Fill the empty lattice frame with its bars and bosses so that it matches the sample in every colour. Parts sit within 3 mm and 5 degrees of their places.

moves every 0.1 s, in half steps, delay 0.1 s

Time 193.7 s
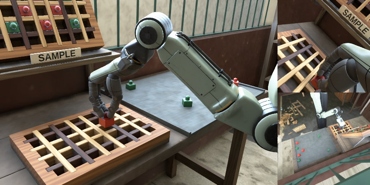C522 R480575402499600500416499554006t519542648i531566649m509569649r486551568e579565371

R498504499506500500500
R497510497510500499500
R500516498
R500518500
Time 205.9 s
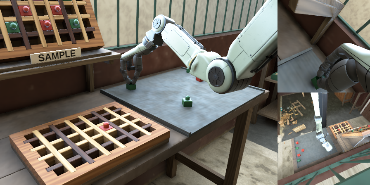C522 R495583496500600500411500545004t520545649i531564649m509572651r486548576e566550416

R498448500i499500500r500500497
R500440500r500500497
R500446500r500501497
R500458500
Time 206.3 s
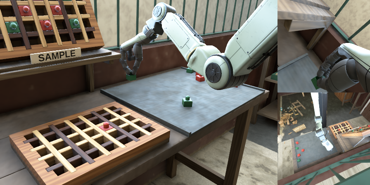C522 R495571496500600500411500545005t520544649i530564649m509572650r486549573e564548419

R500476500r500501497
hold
hold
R517500477500498500500
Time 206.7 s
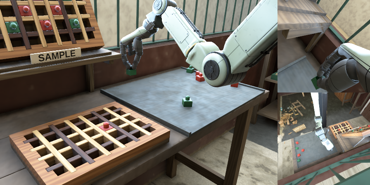C522 R495568496500600500411500545005t520544649i530564649m509572650r486550570e563547420

R533500450
R543500427502496501500t499506498m499494497r500501499
R546502414502494501500t499507498i500499500
R542504405500494500500t499508498m499493497r500502499
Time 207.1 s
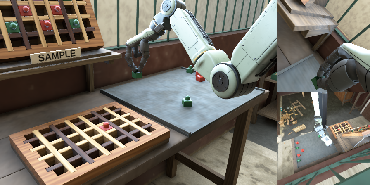C522 R504568481499600502409498542005t520544649i530564649m508572650r486550569e570555408

R533502401498494500500t499509497r500501499
R519502396500494500500i500499499
R508502395500494498500r500500499
R494502394500494498500
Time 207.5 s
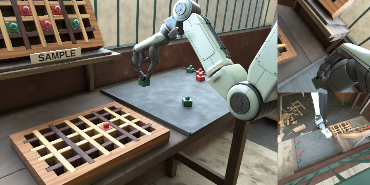C522 R509568459498600503408497538004t520545648i530564649m508572650r486551568e577562392

R478502396498494500500
R463502402498494500500
R450502407500494500500
R439502414500494502500
